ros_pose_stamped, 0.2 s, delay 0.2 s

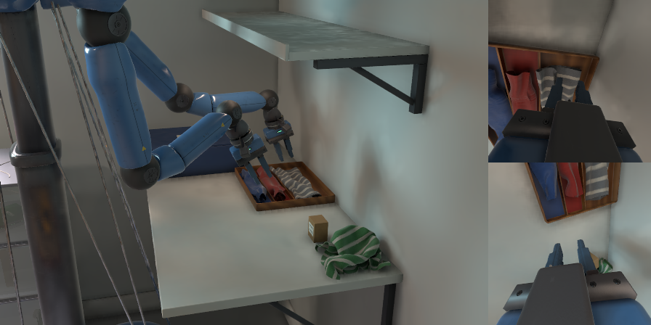R 499 -51 135, 43 -3 -90, 90 -7 44, 31. L 695 247 76, 31 -2 -95, 95 -7 31, 28. Base. Camera 32 -1389 709, 27 90 -35, 95 -30 -1
right_pose: {position: {x: 0.4988, y: -0.0513, z: 0.1346}, orientation: {x: 0.716, y: 0.661, z: 0.152, w: 0.164}}
right_gripper: {position: 0.0312}
left_pose: {position: {x: 0.6946, y: 0.2474, z: 0.0762}, orientation: {x: 0.725, y: 0.671, z: 0.107, w: 0.113}}
left_gripper: {position: 0.0280}
base: {forward: 0.0000, left: 0.0000, turn_left: 0.000}

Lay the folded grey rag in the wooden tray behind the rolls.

left_pose: {position: {x: 0.6798, y: 0.2460, z: 0.0623}, orientation: {x: 0.730, y: 0.676, z: 0.070, w: 0.076}}
left_gripper: {position: 0.0250}
